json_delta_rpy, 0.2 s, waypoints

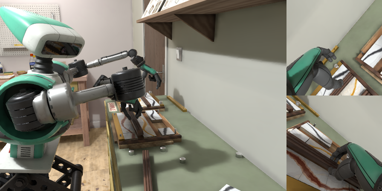R 412 145 89, 19 -1 -98, 98 0 19, 19, tips 15 30 124, 24 64 125, 7 64 125, -10 42 56, -22 42 51. L 564 400 171, -1 1 -100, -95 32 1, 64, tips 15 -8 124, 24 -87 125, 6 -87 125, -10 -40 66, -21 -39 60. Base. Camera 242 -888 463, 20 95 -25, 98 -21 -2

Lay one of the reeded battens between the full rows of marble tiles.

{"right": {"position": {"x": 0.1, "y": -0.7, "z": -7.6}, "rotation": {"roll": -0.5, "pitch": -0.2, "yaw": -0.3}, "grip": 0.04, "thumb": {"thumb_x": 1.7, "thumb_y": 15.8, "thumb_z": -5.0}, "index": {"index_x": -1.2, "index_y": -8.4, "index_z": -2.8}, "middle": {"middle_x": -0.5, "middle_y": -7.1, "middle_z": -2.9}, "ring": {"ring_x": -0.5, "ring_y": -0.5, "ring_z": 0.5}, "little": {"little_x": 0.4, "little_y": 0.0, "little_z": 0.0}}, "left": {"position": {"x": -0.1, "y": -0.2, "z": -0.1}, "thumb": {"thumb_x": 0.1, "thumb_y": -0.4, "thumb_z": 0.0}, "index": {"index_x": 0.0, "index_y": 0.5, "index_z": 0.0}, "middle": {"middle_x": 0.0, "middle_y": -0.2, "middle_z": 0.0}, "ring": {"ring_x": -0.1, "ring_y": -0.1, "ring_z": 0.1}, "little": {"little_x": 0.3, "little_y": 0.1, "little_z": -0.1}}, "base": {"forward": 0.1, "left": 0.0, "turn_left": 0.0}}
